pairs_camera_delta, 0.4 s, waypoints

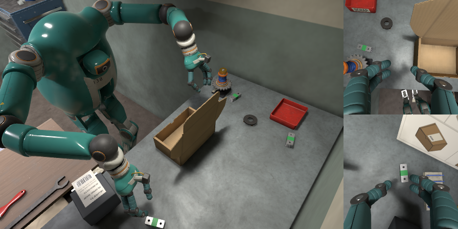R -82 273 684, 40 80 45, -30 58 -76, 38, tips 0 -28 146, 12 27 147, -12 27 146. L 128 -121 931, 37 80 47, -66 58 -47, 42, tips 0 30 146, 12 -29 147, -12 -29 147. Base. Camera 1614, -10 -68 -72

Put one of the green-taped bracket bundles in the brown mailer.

R: position x=+2 y=+11 z=-5 rotation rx=-0.6 ry=-0.4 rz=-0.4 grip=-1 thumb thumb_x=+0 thumb_y=+0 thumb_z=-1 index index_x=+0 index_y=+0 index_z=+0 middle middle_x=+0 middle_y=+0 middle_z=+0 | L: position x=+0 y=+0 z=+0 thumb thumb_x=+0 thumb_y=+0 thumb_z=+0 index index_x=+0 index_y=+0 index_z=+0 middle middle_x=+0 middle_y=+0 middle_z=+0 | base forward=+0 left=+0 turn_left=+0.0
